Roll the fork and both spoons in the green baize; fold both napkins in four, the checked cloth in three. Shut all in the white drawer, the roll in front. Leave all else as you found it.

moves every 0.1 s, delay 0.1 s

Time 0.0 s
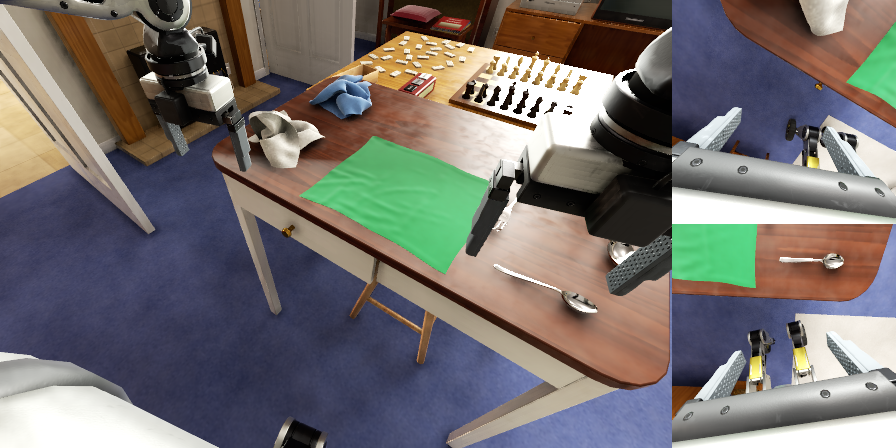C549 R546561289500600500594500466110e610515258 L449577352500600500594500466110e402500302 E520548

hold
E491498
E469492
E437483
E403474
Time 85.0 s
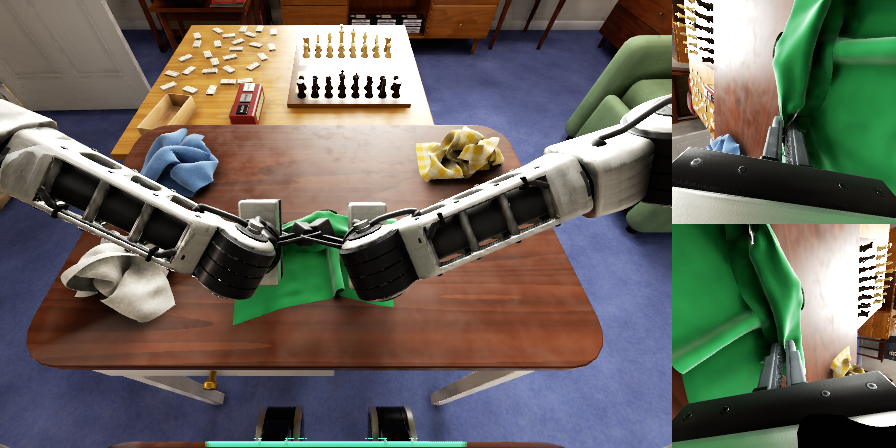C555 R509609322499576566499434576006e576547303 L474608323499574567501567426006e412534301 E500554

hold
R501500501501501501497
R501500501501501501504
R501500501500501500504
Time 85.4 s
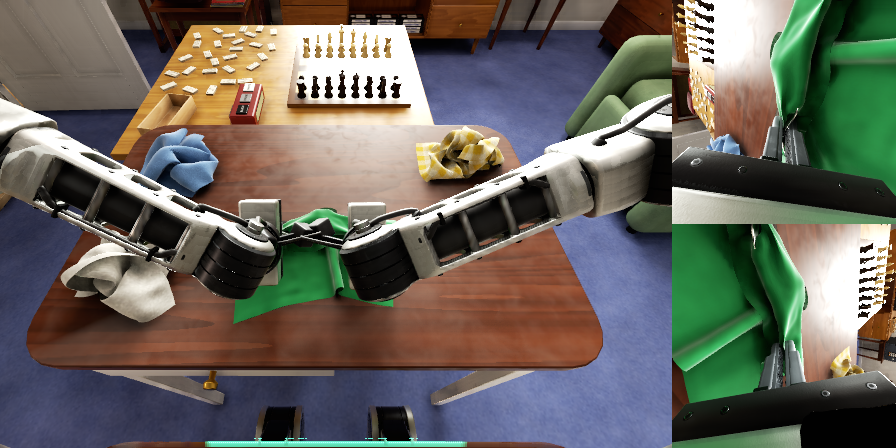C555 R509609322499575566498434575005e576546303 L474608323499574567501567426006e412534301 E500554

hold
hold
R500499501501501501500
hold
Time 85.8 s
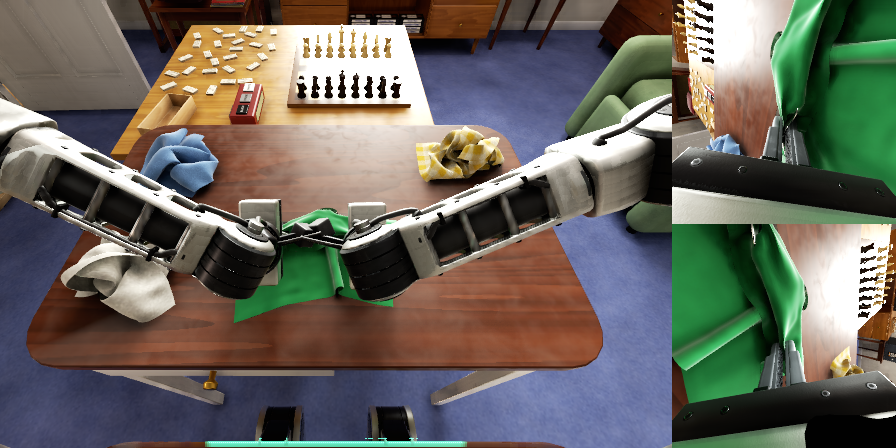C555 R509609322499576565498435576006e576546303 L474608323499574567501567426006e412534301 E500554

hold
hold
hold
hold
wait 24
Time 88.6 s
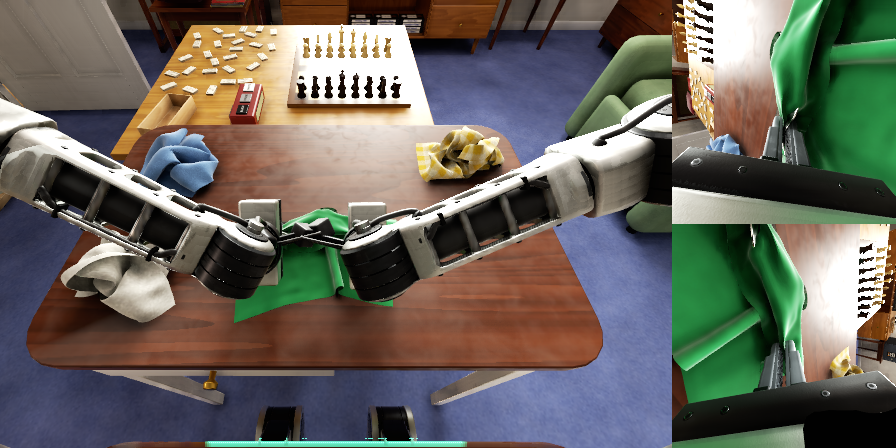C555 R509609322499575566498434575006e576546303 L474608323499574567501567426006e412534301 E500554

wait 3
R501500500499501501500 L500500500498500500500
R500501500496501501500 L500501500496500500500
R500501501493501501500 L500502500493500499500
R501502502491501500500 L500503500489500499500
R501503503489501500500 L500503501487500499500
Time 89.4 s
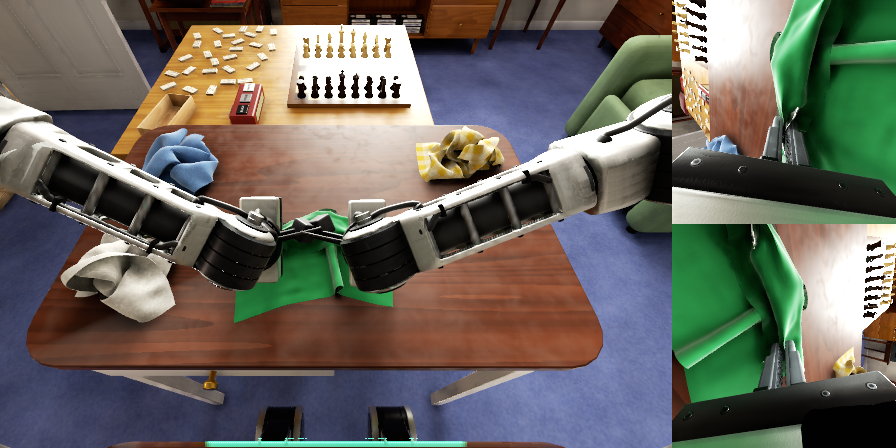C555 R509609322499579561498439579006e577546303 L474609323499578563501563422006e412533301 E500554

R500503502487501500500 L501504501486501500500
R500503502487501500500 L500504500486501500500e499489500
R501505501487501501500 L500504500486500500500
R501506501486501501500 L500504500485500500500
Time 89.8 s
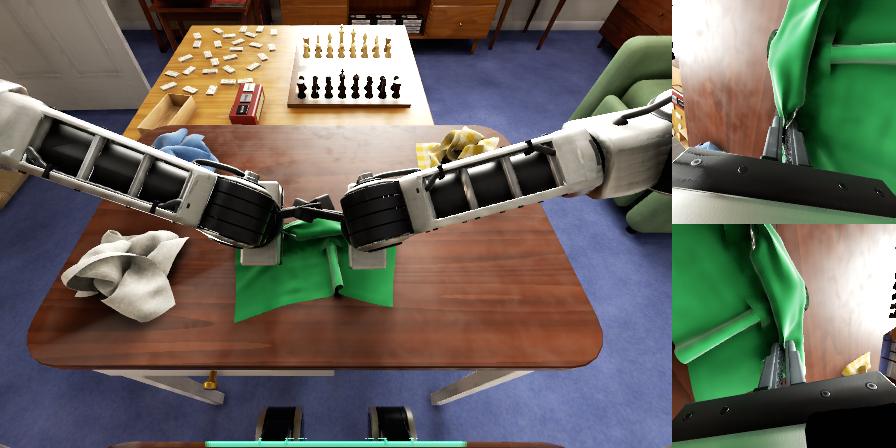C554 R509610323500589545498455589006e579543303 L474611324500589545501545411006e410528300 E500554

R501507501485502500500 L501505500485500500500
R501508500484502500500 L500505501485500501500
R501509500485501500500 L501505501486501501500
R501510499485501500500e497500501 L501504500487501500500
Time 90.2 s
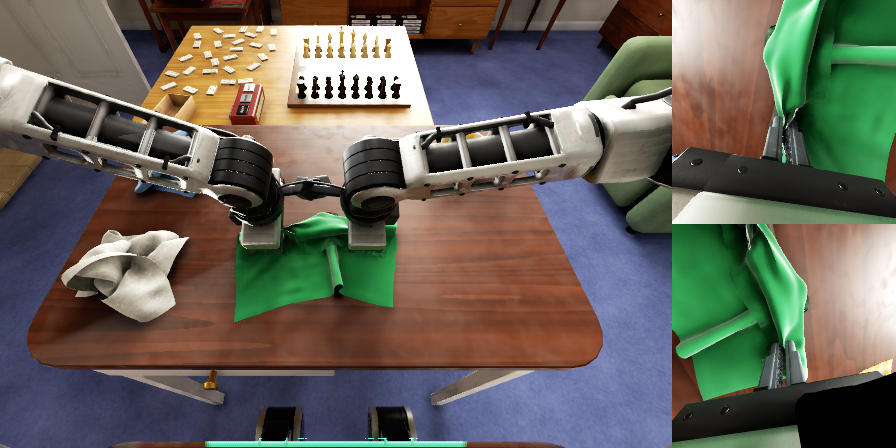C554 R509610324500596529499471596006e580542303 L474612325500596527502527404006e410527300 E500554

R500506501487501501500 L500504500488500500500
R500506500491500500504 L500503501491500500500
R501506500494500500500 L500502501494501501500
hold
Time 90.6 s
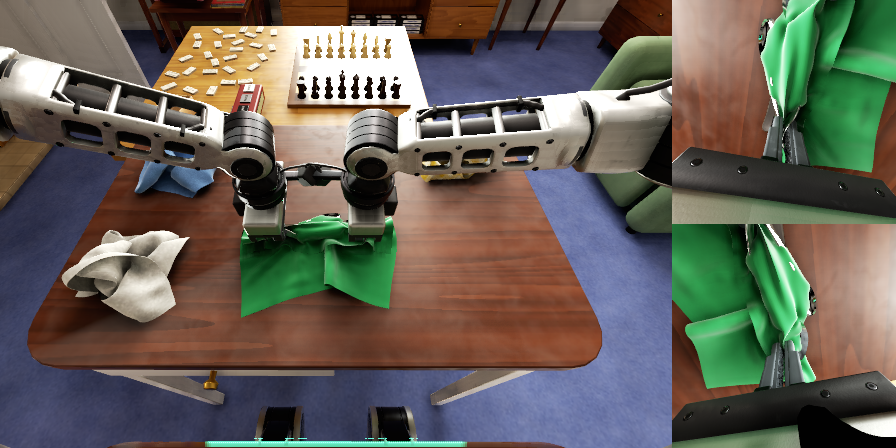C554 R509612324500599511499489599004e578542304 L474614325501600510501510400006e412528301 E500554

hold
L500502499500500500500
hold
hold
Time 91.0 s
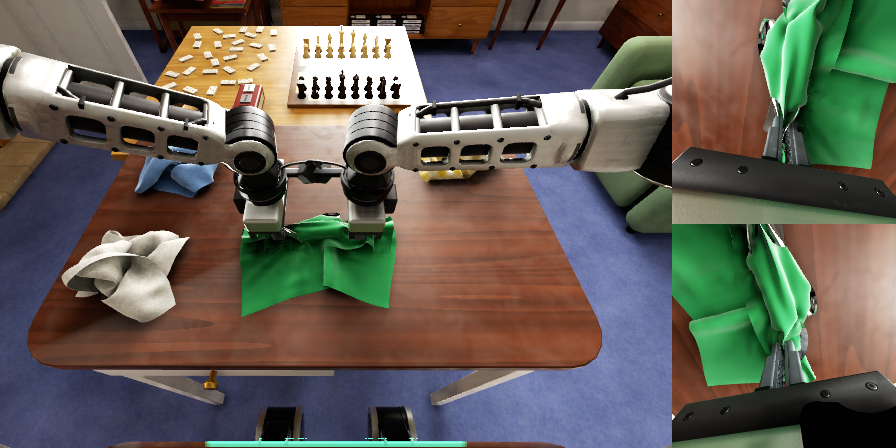C554 R509612324499600509499491600004e578543304 L474614325501600509501509400006e411528301 E500554

hold
hold
R501505499499500499540 L500500500499500501539
R501505499499501499540
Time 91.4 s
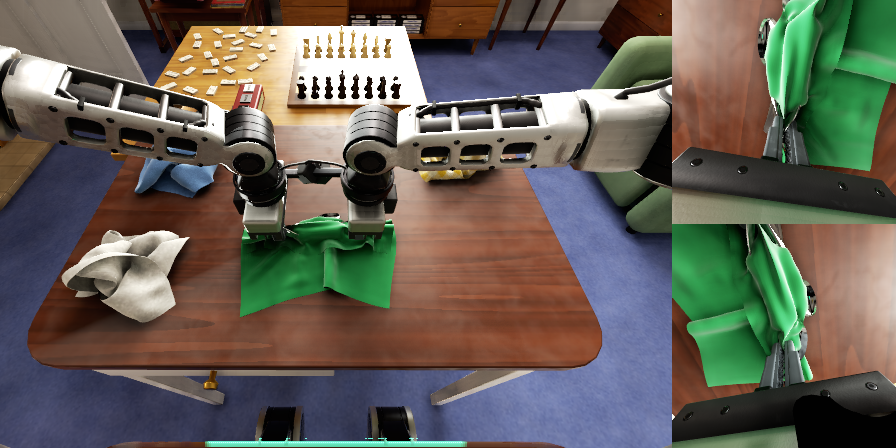C554 R509612324499600509499491600004e578542304 L474614325501600509501509400006e412528301 E500554

R501505499500501500540
R500502499500500500518 L500500500
hold
R499500500500500500500
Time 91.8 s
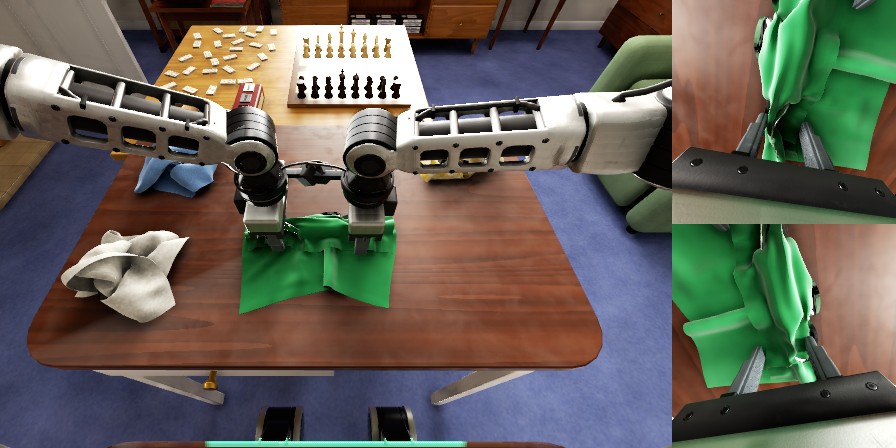C554 R509614324500600509500491600055e578543303 L474614325500600508501508400045e412528301 E500554

hold
hold
hold
hold
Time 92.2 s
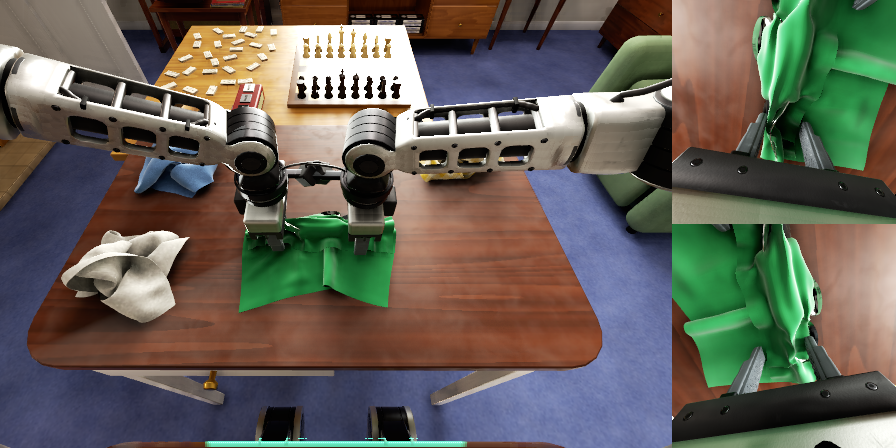C555 R509614324500600509500491600055e578543303 L474614325500600508501508400045e412528301 E500554

hold
hold
hold
hold
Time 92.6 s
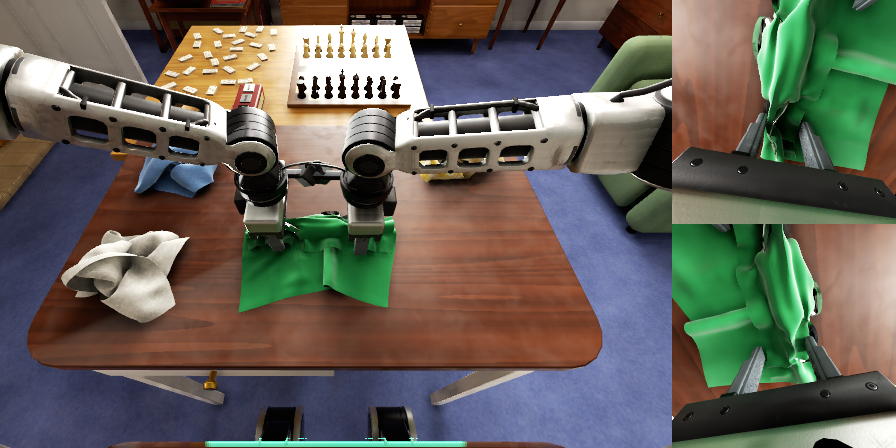C555 R509614324500600509500491600055e578543303 L474614325500600508501508400045e412528301 E500554

hold
hold
hold
hold
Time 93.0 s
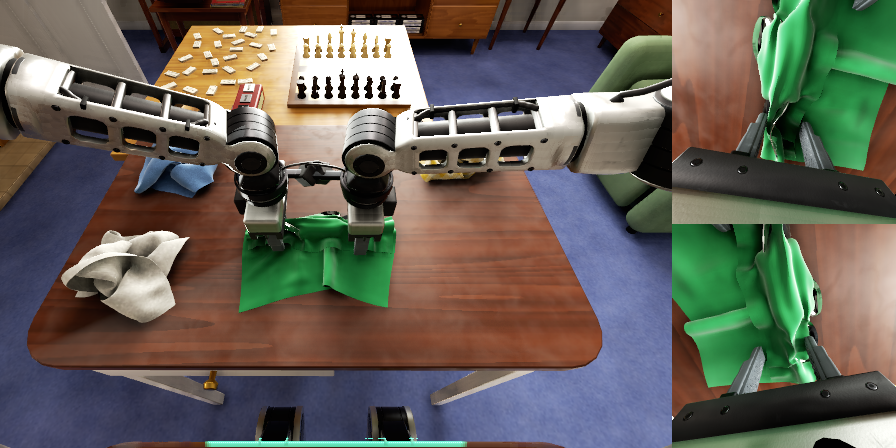C555 R509614324500600509500491600055e578543303 L474614325500600508501508400045e412528301 E500554

hold
hold
hold
hold
hold
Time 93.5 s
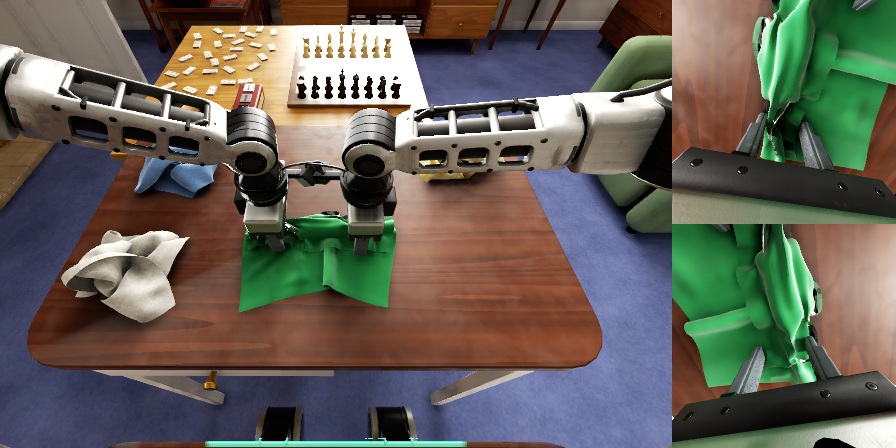C555 R509614324500600509500491600055e578543303 L474614325500600508501508400045e412528301 E500554

hold
hold
hold
hold
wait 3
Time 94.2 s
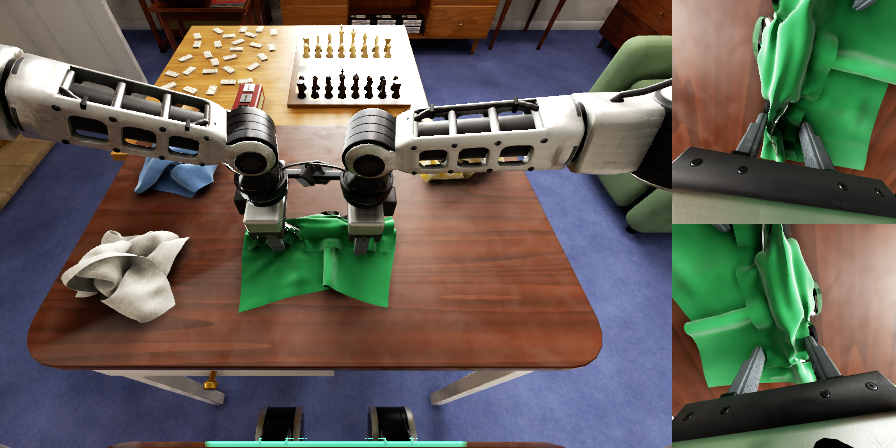C555 R509614324500600509500491600055e578543303 L474614325500600508501508400045e412528301 E500554

hold
hold
hold
hold
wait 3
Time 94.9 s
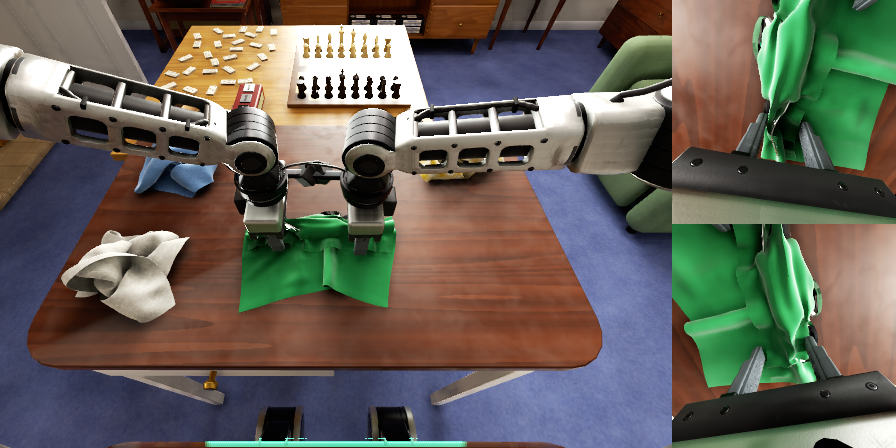C555 R509614324500600509500491600055e578543303 L474614325500600508501508400045e412528301 E500554

hold
hold
hold
hold
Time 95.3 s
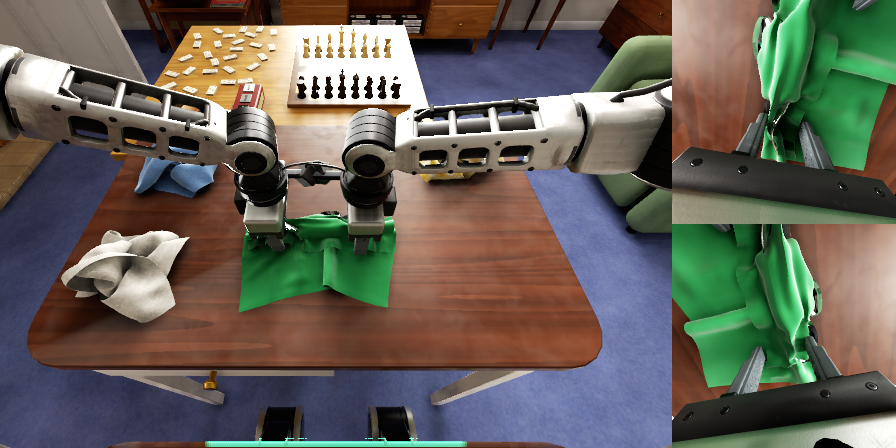C555 R509614324500600509500491600055e578543303 L474614325500600508501508400045e412528301 E500554

hold
hold
hold
hold
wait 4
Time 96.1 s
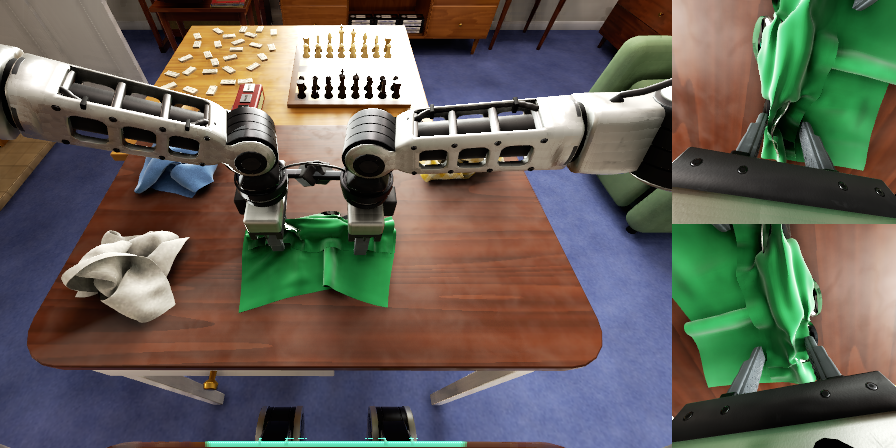C555 R509614324500600509500491600055e578543303 L474614325500600508501508400045e412528301 E500554

hold
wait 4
R500498500 L500497500
R500494500499500500500 L500493500499500500500
R501487500498500500500 L500487500498500500500
